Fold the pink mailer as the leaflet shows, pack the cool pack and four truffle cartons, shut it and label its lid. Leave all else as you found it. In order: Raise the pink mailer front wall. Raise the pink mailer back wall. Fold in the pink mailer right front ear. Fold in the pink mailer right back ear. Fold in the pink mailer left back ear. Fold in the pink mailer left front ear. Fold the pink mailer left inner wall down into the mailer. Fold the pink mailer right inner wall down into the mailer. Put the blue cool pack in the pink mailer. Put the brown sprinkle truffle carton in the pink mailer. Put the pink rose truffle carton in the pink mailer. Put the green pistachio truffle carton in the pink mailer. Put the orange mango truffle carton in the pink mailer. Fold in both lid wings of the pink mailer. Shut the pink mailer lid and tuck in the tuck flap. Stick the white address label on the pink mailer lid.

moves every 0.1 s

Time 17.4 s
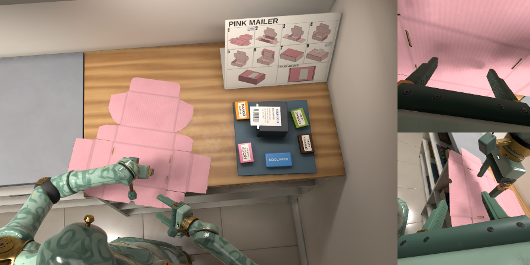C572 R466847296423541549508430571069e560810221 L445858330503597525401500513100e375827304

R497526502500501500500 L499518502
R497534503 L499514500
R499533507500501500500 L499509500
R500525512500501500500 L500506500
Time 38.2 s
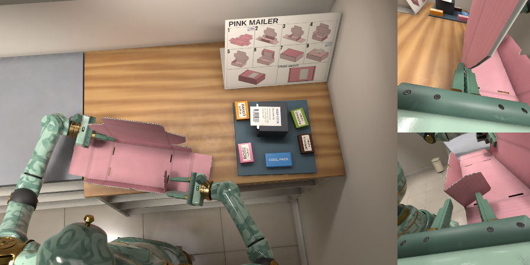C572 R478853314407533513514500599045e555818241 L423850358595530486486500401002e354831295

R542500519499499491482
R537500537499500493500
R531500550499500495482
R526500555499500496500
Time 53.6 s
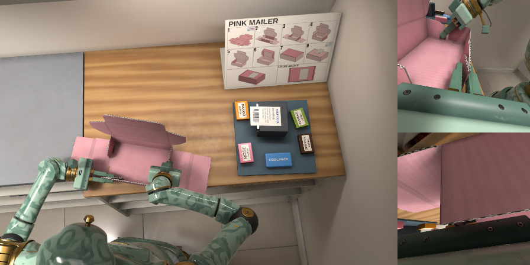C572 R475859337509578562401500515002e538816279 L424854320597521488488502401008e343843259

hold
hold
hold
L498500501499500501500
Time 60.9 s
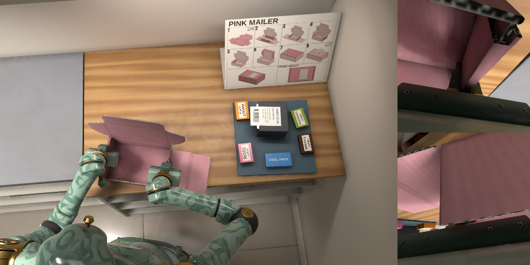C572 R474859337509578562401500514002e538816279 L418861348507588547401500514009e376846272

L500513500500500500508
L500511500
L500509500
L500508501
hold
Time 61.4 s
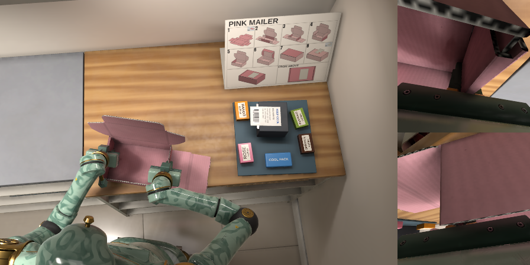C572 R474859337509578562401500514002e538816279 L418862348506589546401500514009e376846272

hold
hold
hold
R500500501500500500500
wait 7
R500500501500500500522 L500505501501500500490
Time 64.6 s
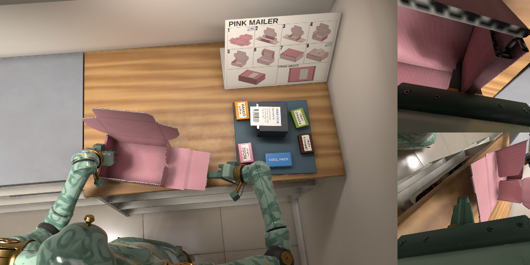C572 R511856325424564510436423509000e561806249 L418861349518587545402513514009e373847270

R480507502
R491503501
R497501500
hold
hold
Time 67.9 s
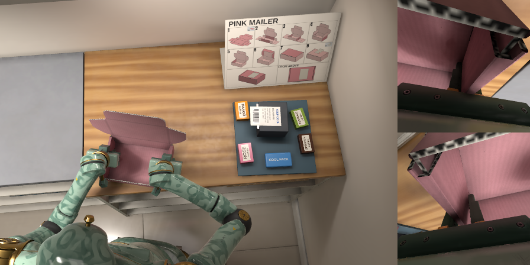C572 R475858340506588546401499514016e533821279 L419862348507588546401501514009e376846271

R502496501500500499490
R501496500500500499493
R500498500500500499494
R499498500500500500495
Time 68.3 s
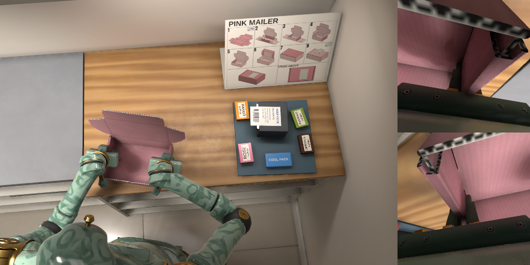C572 R475857340508588546401501514009e533821279 L418862349507588546401501514009e376846271

hold
R500498499
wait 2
R499499500500500502508
hold
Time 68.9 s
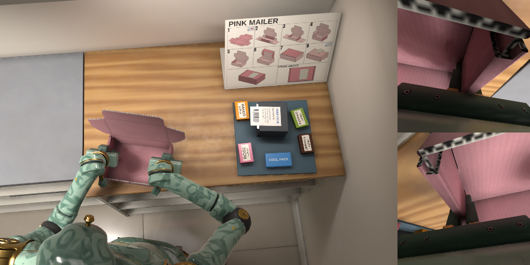C572 R475857340508588546401501514008e533821280 L418862349508588546401501514009e376846271

R500501499
R500504499
R499509499
R499512500500500500500
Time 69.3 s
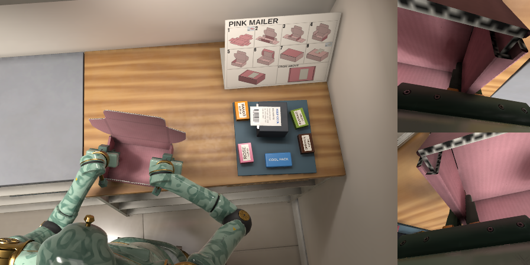C572 R475858340506588546401500514009e533821279 L418862349507588546401500514009e376846271

R499514499500500500508
R499515499
R500513500
R499511500
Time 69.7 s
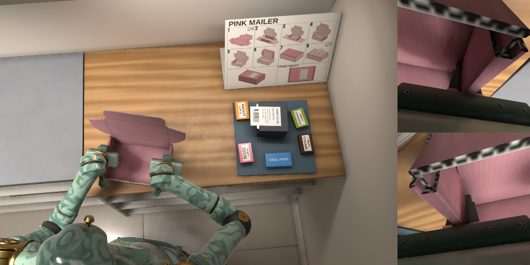C572 R475861340506588547401500514009e533822278 L418862348507589546401500514009e376846271

R500509500
hold
hold
R500500501500500500500
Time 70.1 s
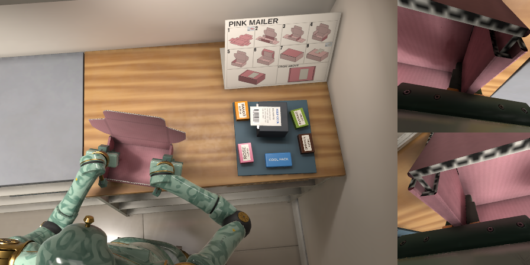C572 R475862340506589546401500514009e533822278 L418862348507589546401500514009e376846271

hold
R500500501
hold
hold
R500500500500500500500
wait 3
R500500500500500500517
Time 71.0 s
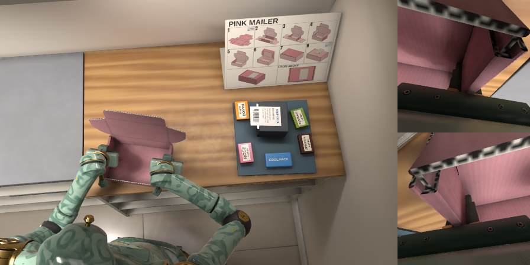C572 R475862340506589545401500514009e533822278 L418862349507589546401500514009e376846271

hold
hold
hold
R500499500
R499494496 L500500500
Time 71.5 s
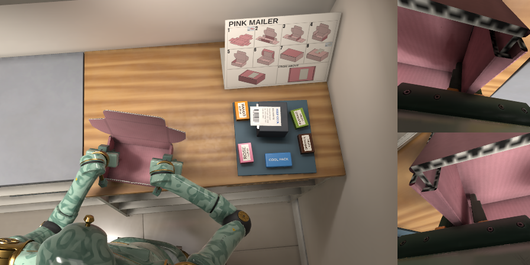C572 R475861340506589545401500514026e533822278 L418862349507589546401500514009e376846271

R498486491498500500500 L500499500
R498468483495501500500 L500496500
R499450477491500501505e506476519 L500494500
R508442475483500502500e515456526 L500492500
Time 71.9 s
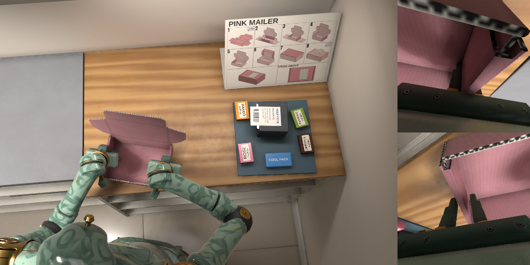C572 R474849334505592539401500514031e534818281 L418861349506588547401500514009e377846271

R517445475477500503508 L500493500
R518458480478500503500 L500494500
R515472486482500502500 L500496499
R508485492489500501500
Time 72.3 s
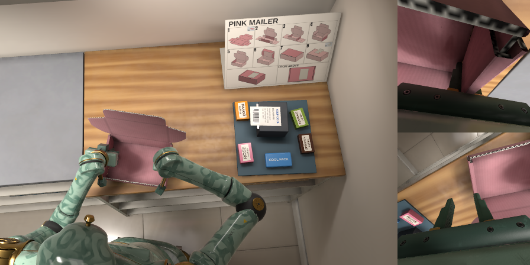C572 R481832326502599513401500514039e542798288 L418859349506588547401500514009e378846272

R503494497
hold
hold
hold
B500499501
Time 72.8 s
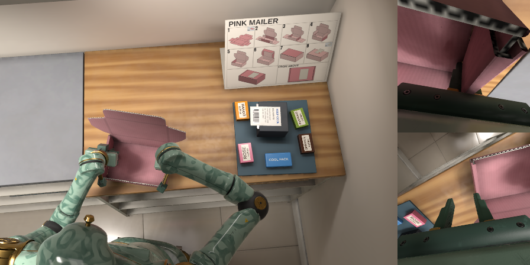C572 R482830325501600509401500514039e543796289 L418859349506588547401500514009e378846272

B502493504
B506481511
B511468520
B516456527
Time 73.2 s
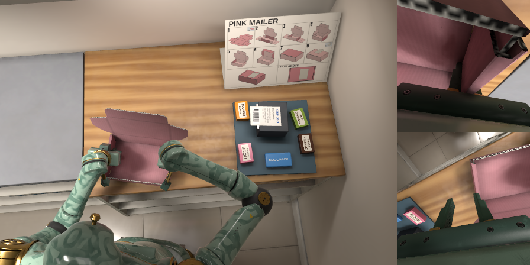C572 R484830327502600509401500512039e548796294 L420859349506588547401500512009e384846271

B519447532
B520443535
B521441537
B520443535
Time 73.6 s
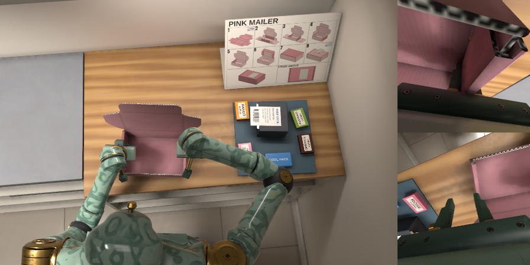C572 R500830338500600509400500501039e565796310 L433859354500588547400500501009e404846272

B518448532
B515457526
B511468520
B506481511
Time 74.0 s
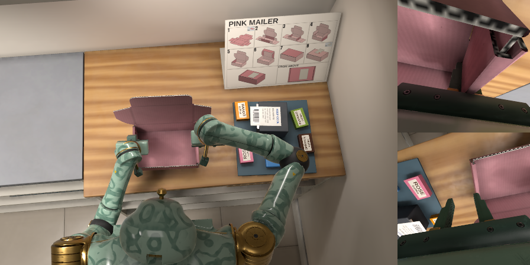C572 R509830347499600509400500494039e576796325 L442859357497588547400500494009e419846274

hold
hold
hold
hold
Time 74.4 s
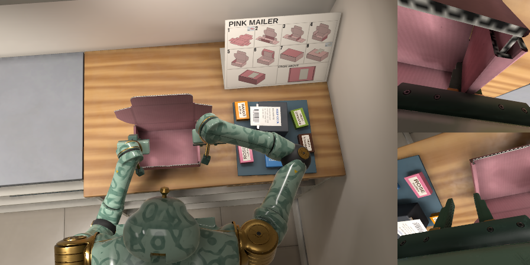C572 R510830348500600509400500493039e578796326 L443859358496588547400500493009e420846274

hold
R504500499500497500500 L497499504
R509500498500494500503 L492500509
R517502498500490499500 L487500517500499499500
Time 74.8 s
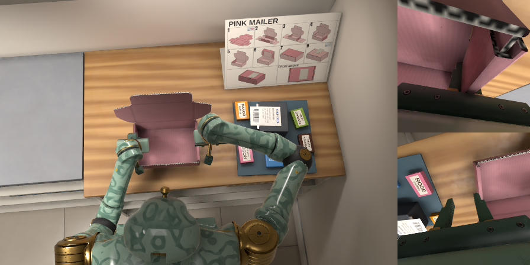C572 R512830348499600509401500488043e579796325 L442859360496588547400500493009e420846276

R524503498499485499503 L484501521
R527503497499483499500 L486503520500499500500
R527503497499483499503e519509481 L489505514500499500500
R526503496499482499500 L494505507
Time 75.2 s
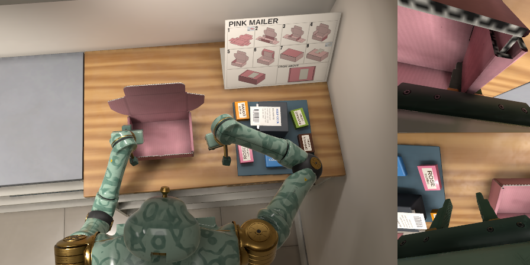C572 R523832348498600507406501466049e587799318 L436861368496589546400500491009e416843281

R527503496499481499504 L498505502501500500517
R527503497499481499500 L500503500
R527503497499482499503 L500500499500500500500
R526503497499482499500e514506481 L500491494498500500500
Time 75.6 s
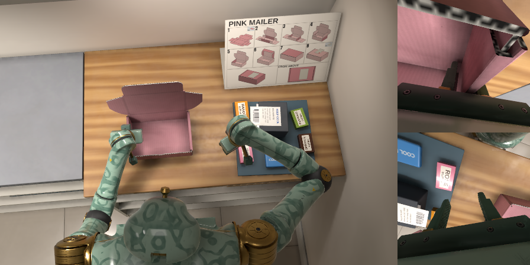C572 R534833346497600505419501442056e595801310 L436862368496588547400500491026e415843281

R526503497500481499504 L500479489497500500500
R527503497500481499500 L501462482494501499500
R526503497499482498500 L501454479492502499500e548492511
R517502498499489499500 L501467485e524493512
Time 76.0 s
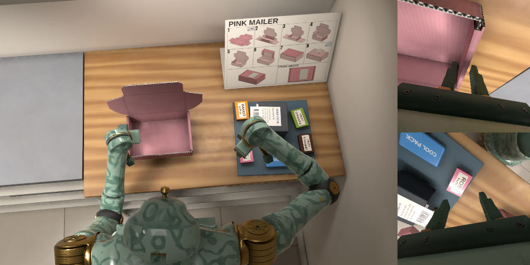C572 R543834345497600504435501424060e600803301 L436851363497591541400501492026e427842283

R506501499 Le487496510
R499500499500499499500 L498498500e463497510
Le455494511
Le451490513
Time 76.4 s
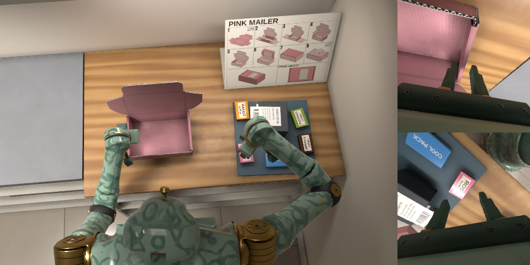C572 R546835345498600504441502420060e601803300 L436845361497592539400500493026e417840287

R501500500 L501500499e449485514
Le449479515
Le450473516
Le454469516
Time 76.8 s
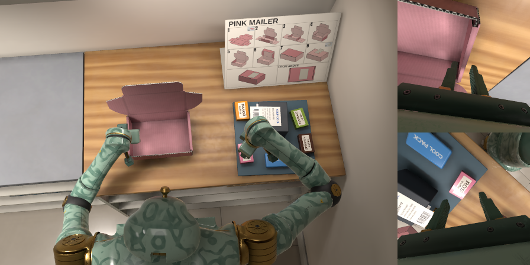C572 R546835345498600504440502420060e601803300 L436845361497592539400499493026e396832294

R500499499500500500503 L500500499500501499504e458466516
R507500499500496500500 L495491496497509499500e459462514
R517502498500488500503 L487476491492522498514e462463509
R524503497500483499500 L482467489489532497500
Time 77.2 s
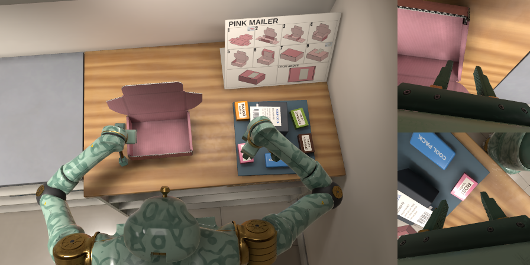C572 R549835345498600503447502415066e602804298 L433841359502594534400500506044e380818299

R526503496499481499504 L479467490489537496516
R527503497499482499500 L477473494493540496500e481484495
R527503497499481499503 L477480498498542495513e488495492
R527503497499482499500e510496483 L478488501503542494500e494504490
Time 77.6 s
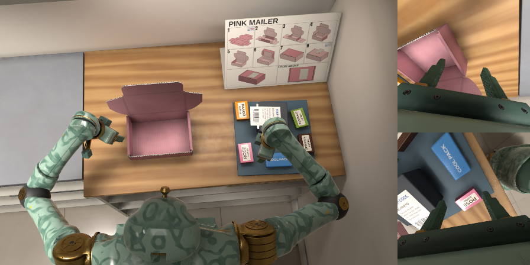C572 R559836344498600502468501405073e606804290 L425831357520596520415507552073e371811297

R527503497499482499504 L477492504507541494513e498508491
R528503497500482499500 L477495506509541493500e502509493
R527503497500483499504 L479497506509540493514e503506498
R523502497499486498500 L483497504508534494500e503502502
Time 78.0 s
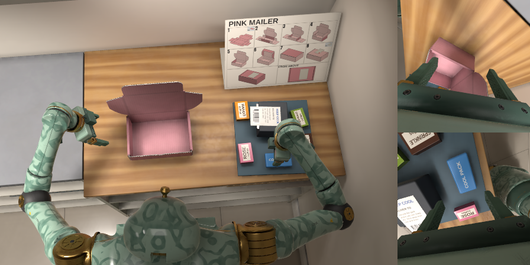C572 R572838343499600501497501400081e609804283 L415828359541591510466505594100e371814294

R517502498499489498500 L487497503507525496500
R510501499500494499500 L492498502504515498500
R504500499500498500500
R501500499
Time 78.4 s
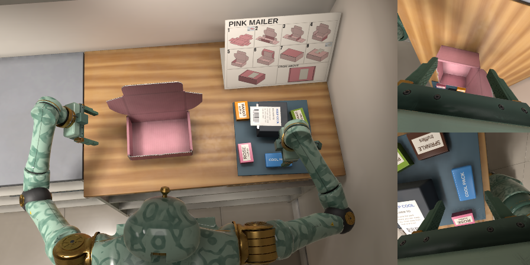C572 R577838342500600500507500400081e609804281 L411827359547588504491500600100e372813295

L500499500
L500499500500500500500
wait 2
R500499500
hold
R500499500
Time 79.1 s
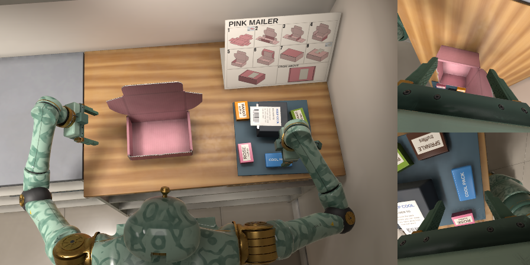C572 R577838342500600500507500400081e609804281 L411827360547588504491500600100e372813295

hold
hold
R500505499
R500512498500501500500
R500526498
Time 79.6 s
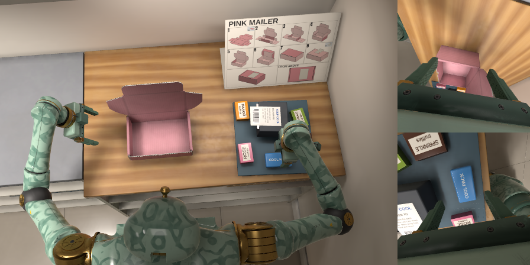C572 R577842342500600500506500400081e609806280 L411827360547588504491500600100e372813295

R500537498500501500500e482535489
R500542499
R500538499
R500526499
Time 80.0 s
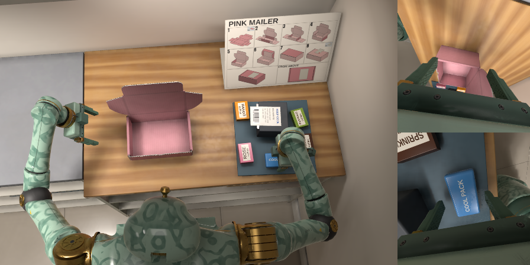C572 R577856342499600499506499400081e601820276 L411827360547588504491500600100e372813295

R500514499
R500505500
hold
hold
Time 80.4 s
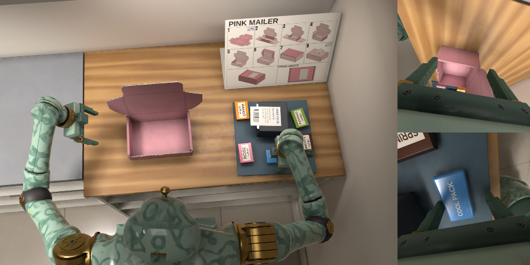C572 R577860342500600500506500400081e599823275 L411827360547588504491500600100e372813295

R499500499500500500468
hold
hold
hold
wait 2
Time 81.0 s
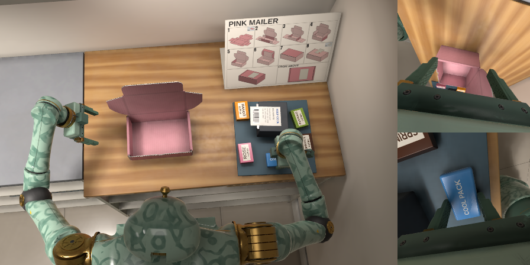C572 R577860342500600500506500400054e599823275 L411827360547588504491500600100e372813295

R500490499
R500479499e511486505
R501464500
R500453500
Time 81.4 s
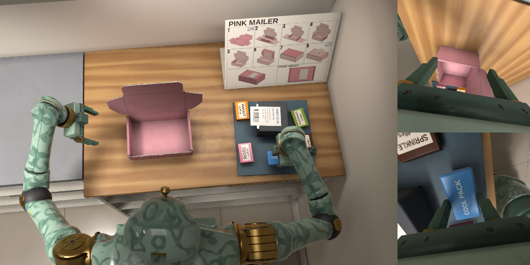C572 R577850342500600500506500400054e603817277 L411827360547588504491500600100e372813295

R496448501500502500500
R489452502500504500500e516459518
R473468505500509501500e503476525 L499500499
R455483508500515501500e491491535
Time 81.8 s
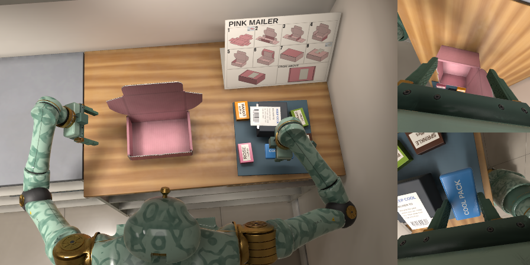C572 R569834343500600500496500400054e610800285 L411827359547588504491500600100e372813295

R444494510500519500500e482500542
R440499511500521500500e476504544
R438501511500522501500e470505545
R436501512501523501500e465503546
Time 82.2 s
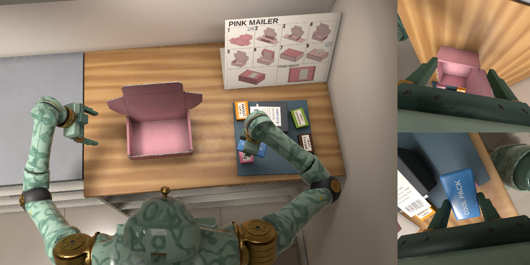C572 R544834347500600499466499406054e600801303 L411827359547588504491500600100e372813295

R435500512501524501500e461501544
R434500511501524501500e457499542
R435500511501524501500e453498539
R435501511500525501500e450497536
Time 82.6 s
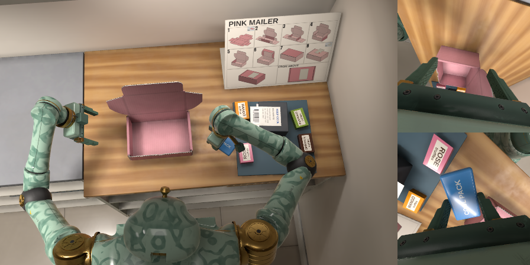C572 R521834352501600500440500420054e583800321 L411827359547588504491500600100e372813295

R436501511500524501500e448496531
R437501511501523500500e446496526
R437500511501523501500e444495521
R436501511501524501500e442495517
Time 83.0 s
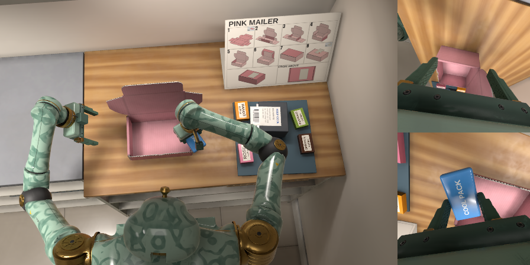C572 R492835357501600499414500449054e560798332 L411827360547588504491500600100e372813295

R434501511501524501500e439494512
R435501511501523501500e438494507
R437501511501522501500e438493502
R443504509502520501500e442495497
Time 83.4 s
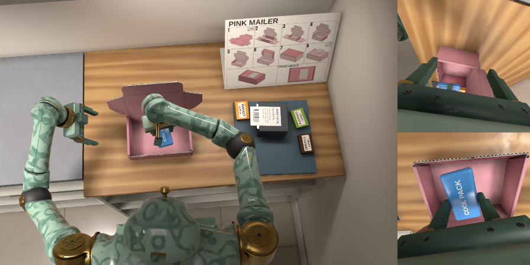C572 R466836361501600499402501479054e534795336 L411827360547588504491500600100e372813295

R457513506502514501500
R473524504501508501500
R488536502501504501500
R496543500
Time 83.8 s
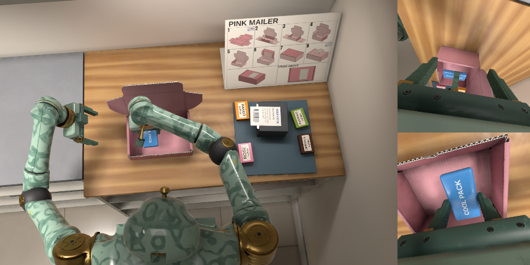C572 R456847363501600500400501490054e521798332 L411827360547588504491500600100e372813295

R499543499
R499537499
R500525499
R500514499
